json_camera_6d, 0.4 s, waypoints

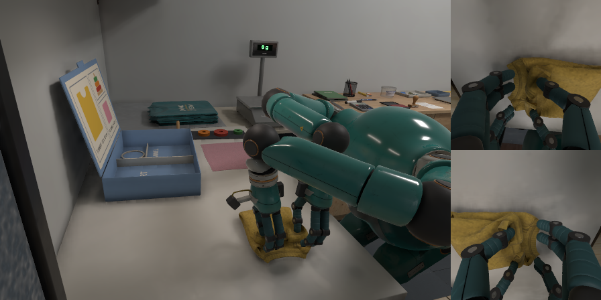R 182 196 672, -16 93 32, 26 35 -90, 33, tips 0 -26 145, 12 25 146, -12 24 146. L 95 199 653, 10 91 39, -26 -35 90, 33, tips 0 25 145, 12 -25 147, -12 -25 147. Base. Camera 1243, 4 -91 -40
{"right": {"position": [0.182, 0.196, 0.672], "rotation": [0.953, 0.060, 0.298, 0.259, 0.353, -0.899], "gripper": 0.033, "thumb": [0.000, -0.026, 0.145], "index": [0.012, 0.025, 0.146], "middle": [-0.012, 0.024, 0.146]}, "left": {"position": [0.095, 0.199, 0.653], "rotation": [-0.960, 0.196, -0.201, -0.260, -0.354, 0.898], "gripper": 0.033, "thumb": [0.000, 0.025, 0.145], "index": [0.012, -0.025, 0.147], "middle": [-0.012, -0.025, 0.147]}, "base": [0.000, 0.000, 0.000]}

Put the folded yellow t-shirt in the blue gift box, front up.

{"right": {"position": [0.186, 0.203, 0.660], "rotation": [0.953, 0.060, 0.297, 0.259, 0.347, -0.901], "gripper": 0.033, "thumb": [0.000, -0.026, 0.145], "index": [0.012, 0.024, 0.146], "middle": [-0.012, 0.025, 0.146]}, "left": {"position": [0.098, 0.204, 0.640], "rotation": [-0.960, 0.196, -0.201, -0.261, -0.355, 0.898], "gripper": 0.033, "thumb": [0.000, 0.026, 0.145], "index": [0.012, -0.026, 0.147], "middle": [-0.012, -0.026, 0.147]}, "base": [0.000, 0.000, -0.001]}
